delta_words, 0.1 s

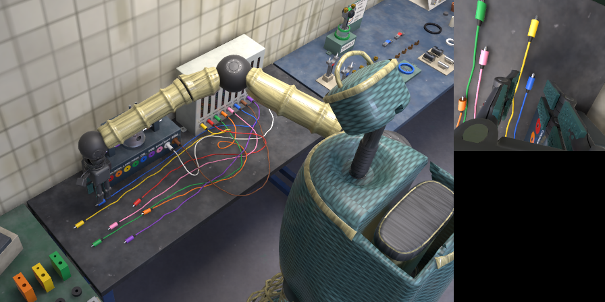R -329 1411 1059, -4 100 0, -70 -3 71, 42. Base. Camera 2312, 5 74 67, 100 -7 0

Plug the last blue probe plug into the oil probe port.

R left 8 down 19 away 2 tipaway 1 tipleft 1
